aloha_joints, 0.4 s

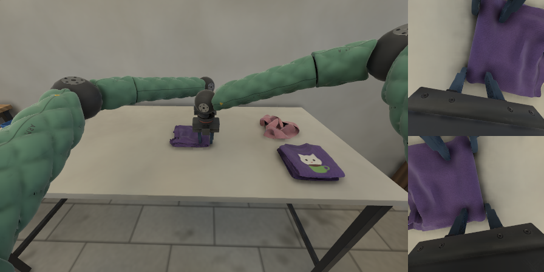R joints 116 27 -120 106 -85 64 77, 781 -37 21, 21 0 -98, -5 -100 -1, 40. L joints 100 13 -104 68 111 -89 -131, 903 -40 22, -18 1 -98, 5 100 0, 42. Torso joints 462. Base. Camera 153 -4 442, 85 -3 -53, -4 -100 0
[1.740, 0.232, -1.818, 1.186, 1.929, -1.552, -2.278, 0.38, 2.017, 0.471, -2.093, 1.843, -1.480, 1.123, 1.350, 0.36, 0.462, 0.000, 0.000, 0.000]

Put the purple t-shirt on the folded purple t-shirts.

[1.739, 0.237, -1.818, 1.189, 1.926, -1.554, -2.280, 0.20, 2.015, 0.459, -2.093, 1.837, -1.479, 1.129, 1.354, 0.21, 0.461, 0.000, 0.000, 0.000]
